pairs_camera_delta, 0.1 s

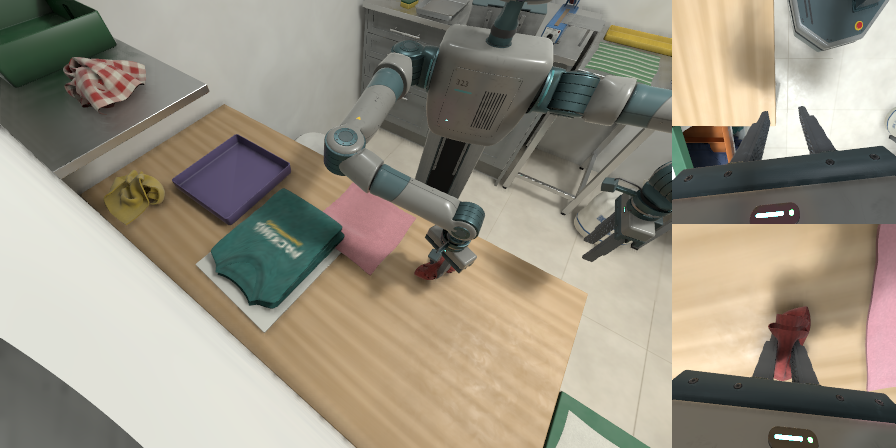R 299 139 900, 1 56 83, -54 -69 48, 19. L 674 63 793, 2 57 82, 47 -73 49, 50. Base. Camera 839, -1 -57 -82

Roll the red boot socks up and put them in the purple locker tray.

R: position x=+0 y=-5 z=-10 rotation rx=-0.2 ry=-0.1 rz=+0.1 grip=-10 | L: position x=+0 y=+0 z=+0 | base forward=+0 left=+0 turn_left=+0.0
